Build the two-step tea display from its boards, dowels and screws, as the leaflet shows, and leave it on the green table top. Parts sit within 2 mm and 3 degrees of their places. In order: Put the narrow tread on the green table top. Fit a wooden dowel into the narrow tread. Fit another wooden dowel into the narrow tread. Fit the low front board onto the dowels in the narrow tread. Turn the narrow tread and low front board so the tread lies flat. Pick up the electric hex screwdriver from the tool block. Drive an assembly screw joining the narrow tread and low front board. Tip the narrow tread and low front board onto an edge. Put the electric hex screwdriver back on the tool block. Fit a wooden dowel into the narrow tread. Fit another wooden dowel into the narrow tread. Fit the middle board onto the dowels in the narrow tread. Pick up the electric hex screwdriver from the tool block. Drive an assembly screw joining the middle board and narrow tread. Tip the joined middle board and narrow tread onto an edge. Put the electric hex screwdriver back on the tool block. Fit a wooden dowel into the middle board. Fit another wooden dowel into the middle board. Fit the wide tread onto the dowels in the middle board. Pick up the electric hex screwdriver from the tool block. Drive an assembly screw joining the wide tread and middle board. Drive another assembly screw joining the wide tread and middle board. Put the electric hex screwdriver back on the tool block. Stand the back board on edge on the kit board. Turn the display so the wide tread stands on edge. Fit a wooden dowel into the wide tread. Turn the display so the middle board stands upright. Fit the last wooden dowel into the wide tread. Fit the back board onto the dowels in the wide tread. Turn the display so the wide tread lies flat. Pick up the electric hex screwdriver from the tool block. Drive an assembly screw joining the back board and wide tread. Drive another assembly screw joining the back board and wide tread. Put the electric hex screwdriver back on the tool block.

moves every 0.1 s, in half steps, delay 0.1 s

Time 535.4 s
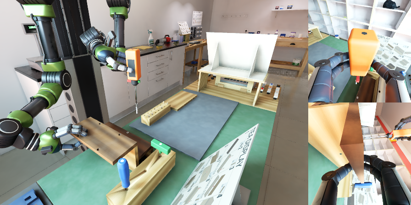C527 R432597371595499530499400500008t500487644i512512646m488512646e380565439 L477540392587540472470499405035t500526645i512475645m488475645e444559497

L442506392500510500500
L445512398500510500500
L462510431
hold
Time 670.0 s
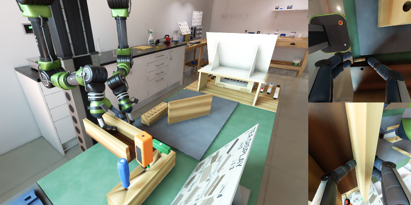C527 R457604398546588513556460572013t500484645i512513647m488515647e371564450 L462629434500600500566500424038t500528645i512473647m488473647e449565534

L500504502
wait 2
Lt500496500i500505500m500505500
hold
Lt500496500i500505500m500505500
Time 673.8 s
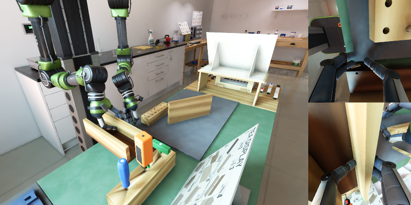C527 R457604398546588513556460572013t500484645i512513647m488515647e371564450 L469626437499600500566500425020t500519645i512482647m488482646e448565536

L509498505500500498500
hold
hold
hold
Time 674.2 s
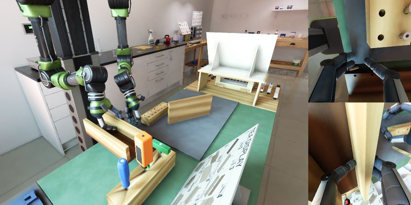C527 R457604398546588513556460572013t500484645i512513647m488515647e371564450 L471625437500600500566500425020t500519645i512482647m488482646e448565536

L513498480502502498500t500509500i500491500m500491500
L526496460505504497500t500512500i500488500m500488500
L537494445507504495500
L539492443507504493500
L539492443507504493500
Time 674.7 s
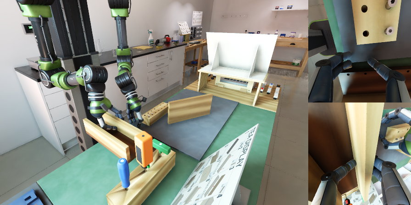C527 R457604398546588513556460572013t500484645i512513647m488515647e371564450 L476625430502600503564501423041t500530645i512471647m488471646e449565525

L537494445505504493500
L532502448505504495500
L525512455505502497500
L509518467
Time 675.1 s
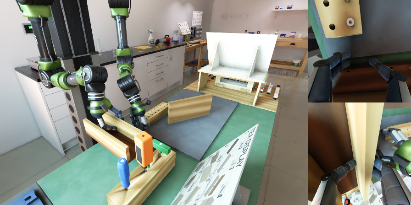C527 R457604398546588513556460572013t500484645i512513647m488515647e370564450 L482625420506600507562502422044t500531645i512470647m488470646e452563513

L495520477500500498500
hold
hold
L498504502
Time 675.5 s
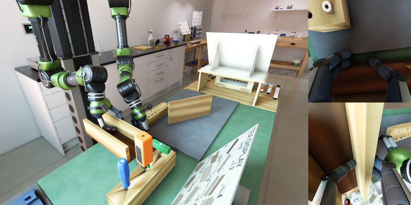C527 R457604398546588513556460572013t500484645i512513647m488515647e370564450 L482627416507599508562502422044t500531645i512470646m488470646e452563509

Lt500500501
hold
R498498500 L496504501i500500501
R493500495 L492504497
R488500488 L487504490
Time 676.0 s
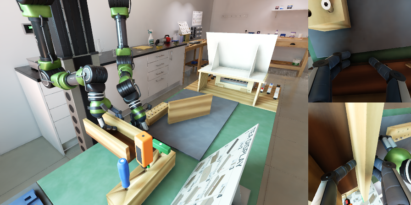C527 R457604397546588513556460572013t500484645i512513647m488515647e371564450 L482628415507599508562502422043t500531646i512470646m488470646e452563509

R484500485 L482504483t500501500
R482500483 L479504481
R483500481 L479502481
R483498481 L479500481
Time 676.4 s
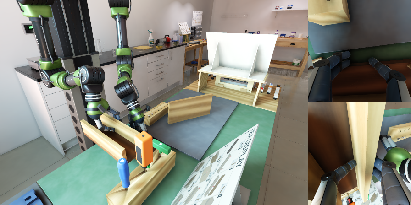C527 R455604395546588513556460572013t500485645i512514647m488515647e370564451 L480628413507599508562502422043t500531646i512470647m488470646e452562507

R483498481 L479500481m500500501
R484500483 L480500483
R490500488 L486500488
R495504495 L493498495
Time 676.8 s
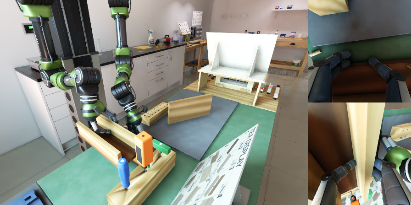C527 R452604391546588513556460572013t500485645i512514647m488515647e371564451 L477628410507599508562502422044t500531646i512470647m488470647e452561504

L503490507t500502500
L510476516
L513458518
L511442518t500499500
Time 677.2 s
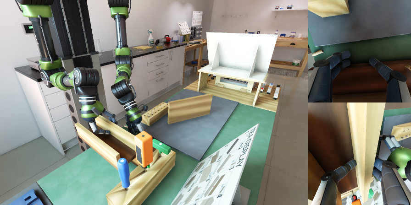C527 R451604391546588513556460572012t500485645i512514647m488515647e371564452 L478625411507599508562502422045t500532646i512470647m488470647e452561505

L510432516
L508434513
L507454509
L503478505
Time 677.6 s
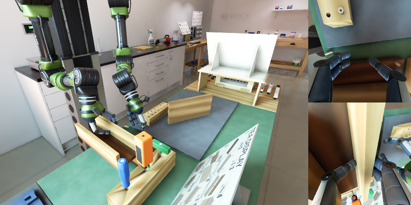C527 R451604391546588513556460572012t500485645i512514647m488515647e371564451 L480614413507599507562502422044t500531646i512470647m488470647e452562508

hold
hold
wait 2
Lt500506501i500494501m500494501
Lt500521504i500480503m500479503
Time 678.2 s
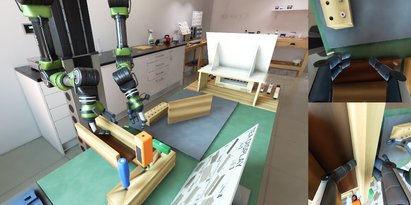C527 R451604391546588513556460572012t500485645i512514647m488515647e371564451 L480613413507599508562502422044t500531646i512470647m488470647e452562508

Lt500534502i500469502m500465501
Lt500534498i500464498m500465498
Lt500524496i500474496m500475496
Li500486497m500488497
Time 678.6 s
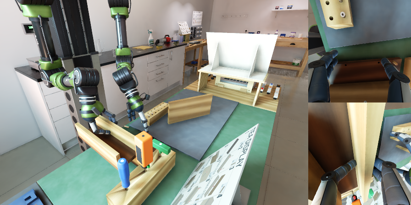C527 R451604391546588513556460572012t500485645i512514647m488515647e371564452 L480613413507599508562502422115t500567648i512435649m488434649e452562508

hold
hold
R503502507500500502500 L490504513498498502500t500496500i500504500m500504500
R507502509497500504500 L482510526498496502500t500488500i500512500m500512500
R508502511495500505500 L474516535495492503500t500488500i500511500m500512500
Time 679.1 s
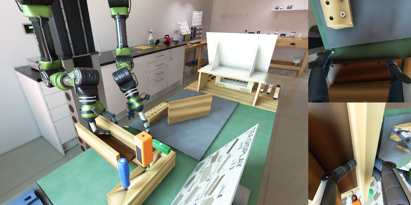C527 R451604391546588513557460572012t500485645i512514647m488515647e371564451 L480613413507599508562502422126t500573646i512427647m488428647e452562508

R506502511493500505500 L474518536495492503500t500489499i500511499m500511499
L474518535495492503500t500489500i500511500m500511500
R503502505 L474516535495492503500t500489500i500511500m500511500
L472516534495492503500t500488500i500512500m500512500
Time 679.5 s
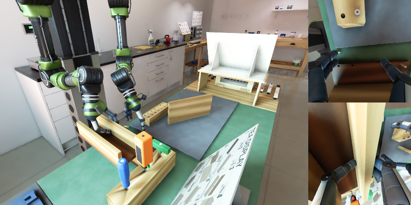C527 R452604392543590509558464573012t500485645i512514647m488515647e371564451 L475616419504600505566501425098t500558646i512443647m488443647e450564515

L472516534495492503500t500489498i500511498m500512497
L472518536495492503500t500489492i500512493m500512492
L474518536495492503500t500488486i500513487m500513485
L474518535495492503500t500493494i500504498m500502499
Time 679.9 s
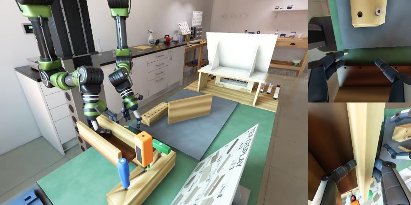C527 R452604392543590509558464573012t500485645i512514647m488515647e371564451 L470619425502600502570500428068t500543643i512458644m488459643e449565522

L477516533495494503500t500495499i500502499m500501500
L482510524497496504500t500497494i500503493m500503494
Lt500498499i500502498m500503497
Lt500498499i500501500m500502499
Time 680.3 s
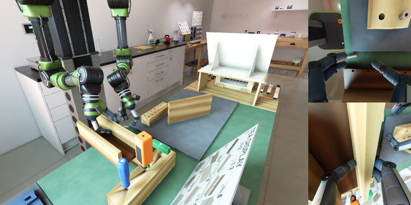C527 R452604392543590509558464573012t500485645i512514647m488515647e371564451 L466622431500600500573500431052t500535635i512465637m488466637e449565529

Lt500501500i500499500m500499500
Lt500498498i500502497m500501498
Lt500497498i500503497m500502498
Lt500500496i500501496m500501496
Lt500501500i500499500m500499500
Lt500498499i500501500m500501500
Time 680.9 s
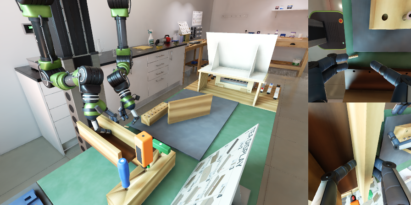C527 R452604392543590509558464573012t500485645i512514647m488515647e371564451 L466622431500600500573500431047t500532631i512468632m488469632e449565529

Lt500500499i500500499m500500499
Lt500497498i500502498m500502498
Li500502499
Lt500502500i500499499m500499499
Li500499499
hold
Lt500501500
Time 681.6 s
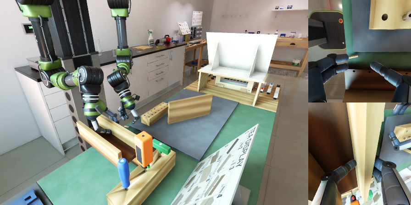C527 R452604392543590509558464573012t500485645i512514647m488515647e371564451 L466622431500600500573500431046t500532630i512469631m488469631e449565529

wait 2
Lt500492500i500509500m500508500
Lt500488500i500512500m500512500
Lt500488500i500512500m500512500
Lt500498499i500501499m500501499
